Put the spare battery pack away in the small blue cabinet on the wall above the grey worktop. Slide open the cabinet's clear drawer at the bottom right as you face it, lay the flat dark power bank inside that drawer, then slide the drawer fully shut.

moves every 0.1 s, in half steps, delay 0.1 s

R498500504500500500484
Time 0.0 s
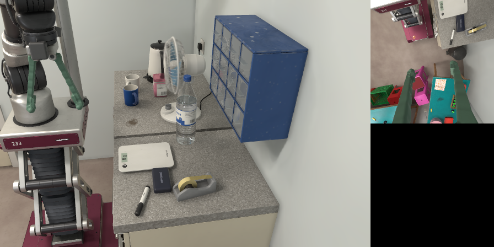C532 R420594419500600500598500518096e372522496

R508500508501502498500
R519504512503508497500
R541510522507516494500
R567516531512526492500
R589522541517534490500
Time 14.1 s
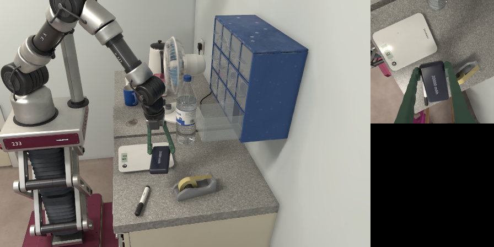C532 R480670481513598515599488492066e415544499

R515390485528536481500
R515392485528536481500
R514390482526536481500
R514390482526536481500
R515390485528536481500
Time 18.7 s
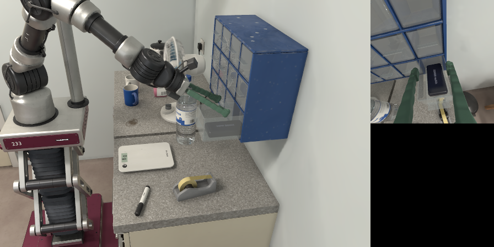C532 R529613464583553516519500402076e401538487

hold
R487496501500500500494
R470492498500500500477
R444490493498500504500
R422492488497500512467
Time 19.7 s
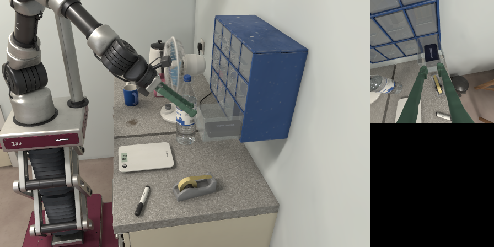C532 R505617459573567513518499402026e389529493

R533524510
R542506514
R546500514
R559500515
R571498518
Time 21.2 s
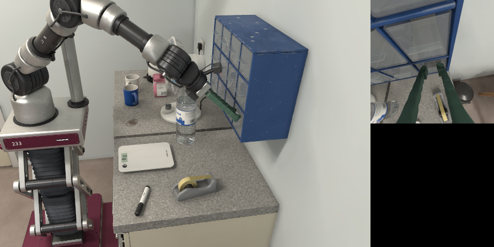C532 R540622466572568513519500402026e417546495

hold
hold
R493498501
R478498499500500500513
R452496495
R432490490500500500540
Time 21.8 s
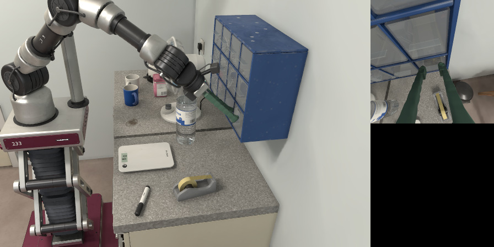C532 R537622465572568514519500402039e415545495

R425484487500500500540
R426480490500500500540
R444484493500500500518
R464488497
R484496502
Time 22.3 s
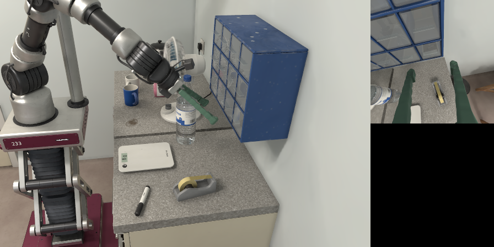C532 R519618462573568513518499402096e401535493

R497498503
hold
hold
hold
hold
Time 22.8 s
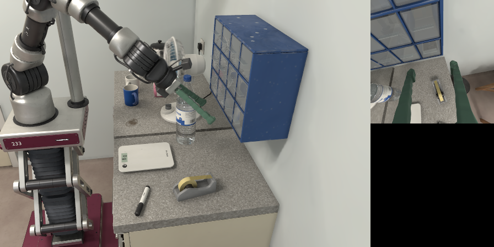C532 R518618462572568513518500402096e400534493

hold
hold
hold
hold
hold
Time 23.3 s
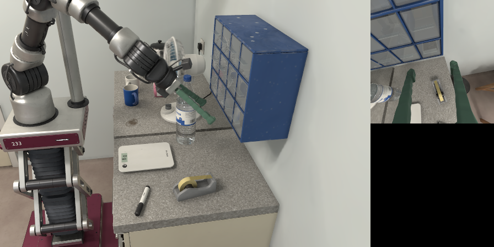C532 R518618462572568513518500402096e400534493

done
